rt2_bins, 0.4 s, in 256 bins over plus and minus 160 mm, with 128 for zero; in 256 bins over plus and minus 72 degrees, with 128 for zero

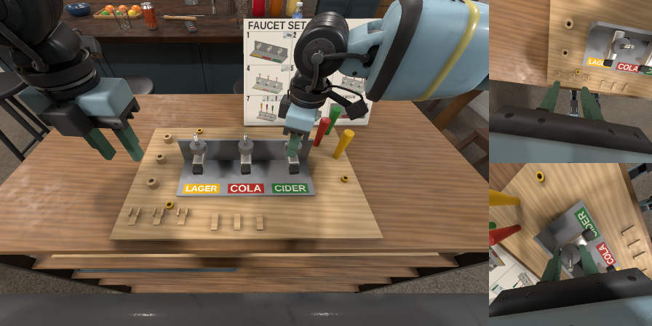R 496 -114 116, 0 0 -100, -92 38 0, 33. L 407 208 192, 0 -1 -100, -7 -100 1, 40. Base. Head 0 51. Camera 185 0 438, 63 0 -78, 0 -100 0

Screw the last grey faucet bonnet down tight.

0 128 128 128 128 128 57 202 128 128 128 128 128 128 163 128 128 128 128 128
